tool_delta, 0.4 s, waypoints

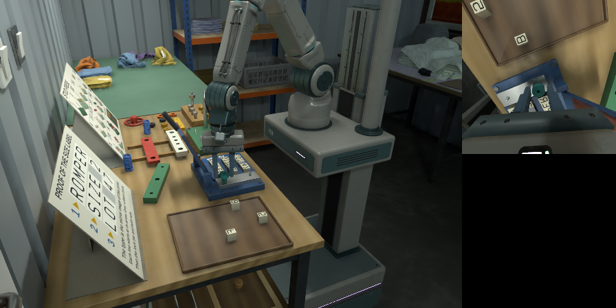R -28 508 879, 0 100 0, -100 0 -4, 33. Base. Camera 569, -1 46 89, 100 1 0

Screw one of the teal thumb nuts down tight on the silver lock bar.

R500500500500500426467 B500500500
